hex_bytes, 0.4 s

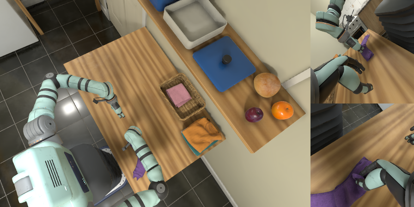R -34 1172 118, 32 81 -49, -44 59 67, 0, tips 15 35 103, 18 47 106, 3 42 103. L -140 1120 300, 0 100 0, -67 0 74, 39, tips 12 -13 104, 18 -65 105, 3 -66 105. Base. Camera 1221, 7 95 31, 100 -8 0

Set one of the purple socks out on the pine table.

7DB8FB81D8D576273CFFF800800800800800800800800800800804801800800800833800800800800800800800800800800800800
